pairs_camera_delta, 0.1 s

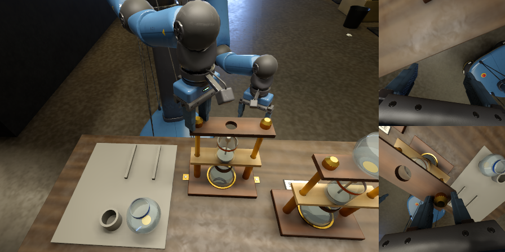R 19 -16 494, 3 68 73, -72 52 -45, 38. L 254 -28 791, 4 74 67, -80 -38 46, 94. Base. Camera 648, -2 -68 -74

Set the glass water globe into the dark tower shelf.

R: position x=-2 y=-11 z=-16 rotation rx=-0.6 ry=+0.5 rz=-0.2 | L: position x=+0 y=+0 z=+0 | base forward=+0 left=+0 turn_left=+0.0
